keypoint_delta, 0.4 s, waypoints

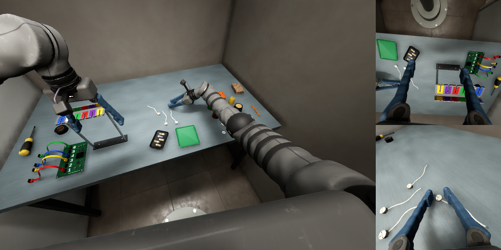R -106 601 659, -80 57 19, 23 0 97, 30. L -302 358 290, 0 100 0, -97 0 -22, 124. Camera 620, 0 78 62, 100 0 0

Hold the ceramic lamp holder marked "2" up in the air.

R499503500507500528494500471 L500500500
